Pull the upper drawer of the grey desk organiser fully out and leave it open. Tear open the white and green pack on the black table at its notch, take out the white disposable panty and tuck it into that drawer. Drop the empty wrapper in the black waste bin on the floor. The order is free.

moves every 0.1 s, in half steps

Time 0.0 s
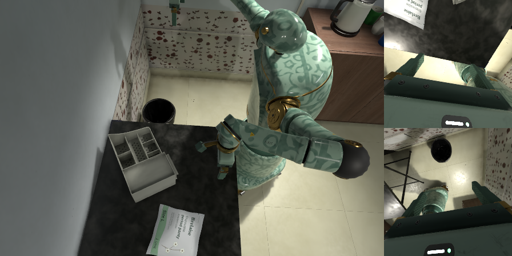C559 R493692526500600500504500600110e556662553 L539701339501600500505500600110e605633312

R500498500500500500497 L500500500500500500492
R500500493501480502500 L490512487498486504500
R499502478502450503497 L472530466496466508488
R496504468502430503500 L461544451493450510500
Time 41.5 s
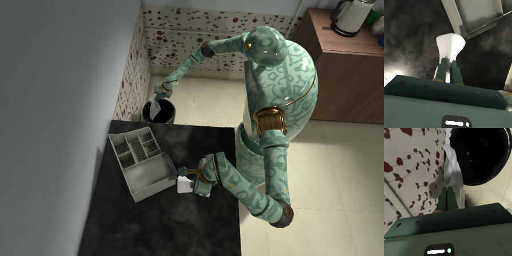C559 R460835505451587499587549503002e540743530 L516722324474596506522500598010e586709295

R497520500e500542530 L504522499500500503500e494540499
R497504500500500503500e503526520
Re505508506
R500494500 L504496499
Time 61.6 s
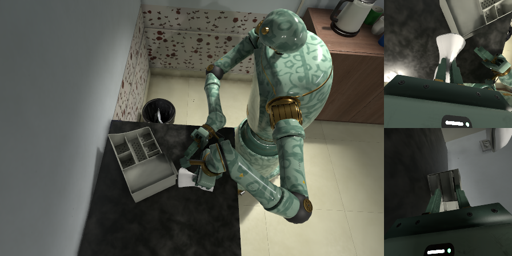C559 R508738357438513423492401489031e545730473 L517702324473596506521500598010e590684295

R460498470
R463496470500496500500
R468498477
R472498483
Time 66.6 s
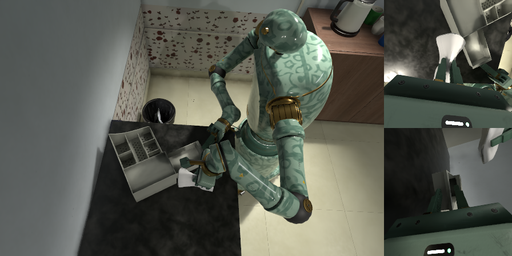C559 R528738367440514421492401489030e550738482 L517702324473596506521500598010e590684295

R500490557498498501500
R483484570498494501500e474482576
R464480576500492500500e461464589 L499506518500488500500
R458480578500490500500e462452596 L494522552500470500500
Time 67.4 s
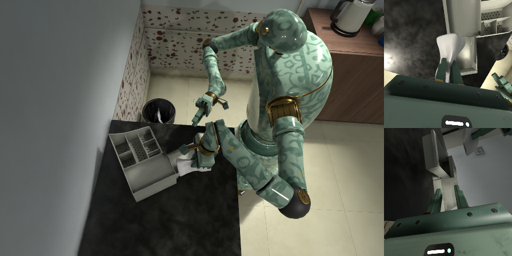C559 R516731397450514415493401488030e541724517 L515710343473596495486501599010e582670297

R456478578498488501500 L492536586501452502500e434400539
R460478577500488500500 L492532586501454502500
R467482559500490500500 L494526569501464502500
R482492533 L497514537502480503500
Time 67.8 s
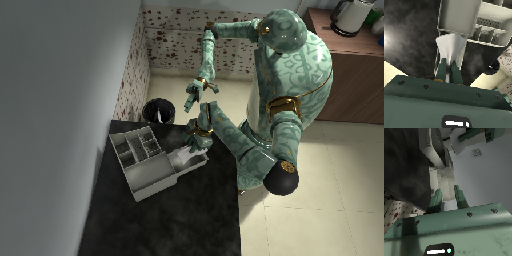C559 R508727413457513411494401488030e543713533 L514718359476596487457502590010e568651307

hold
R502498499 L503498500503498500500
hold
hold
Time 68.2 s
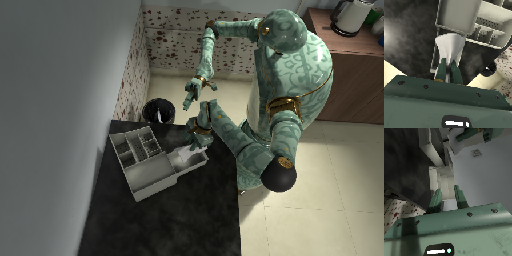C559 R507726414457513411494401488030e543712534 L514718361476596488454500589010e567650308

hold
hold
L499520498500508500500
L496542498498514501500
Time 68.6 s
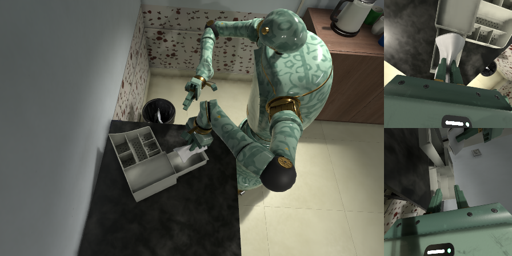C559 R507726414457513411494401488030e543712534 L514719361476596488456500590010e566651308

L493550498498516501500
L492544496500514500500e491530492
L491536494500508500500e491526494
L490530493e492520496
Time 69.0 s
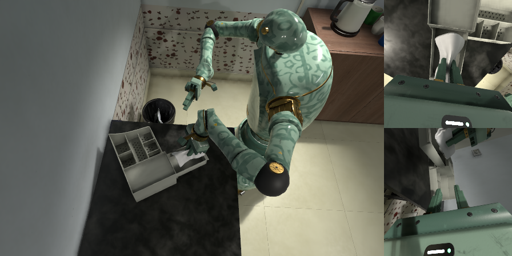C559 R507726414457513411494401488030e543712534 L512729360475596490464500593010e564656307

L491530494
L498532497
L502536499
L503536500
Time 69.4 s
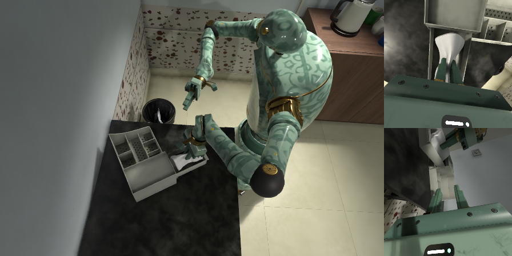C559 R507726414457513411494401488030e543712534 L511736359474596490464500593010e562659307

L504530502
L507524502
L510518503
L508516504
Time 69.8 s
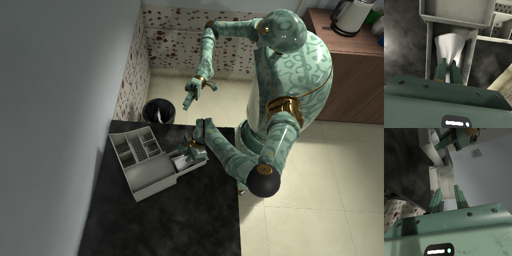C559 R507726414457513411494401488030e543712534 L511741360474596490464500593010e560661307

L508510504
hold
hold
hold
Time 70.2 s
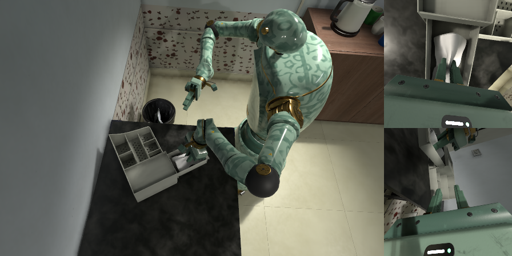C559 R507726414457513411494401488030e543712534 L512743360474596490464500593010e560661307

L500500500500500500515
hold
hold
L503500500500500500497
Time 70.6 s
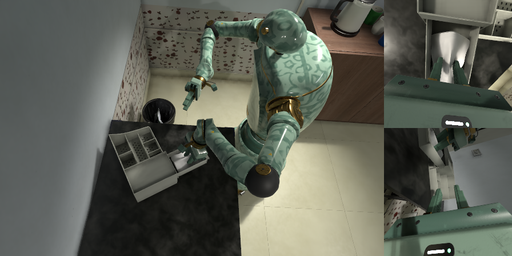C559 R507726414457513411494401488030e543712534 L512743360474596490464500593025e560661307

hold
hold
L500500500500500500527
hold
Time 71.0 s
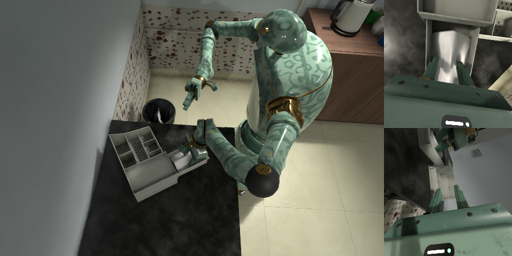C559 R507726414457513411494401488030e543712534 L512743360474596490464500593050e560661307

hold
hold
L501478502e506498498
L501442502e519482496
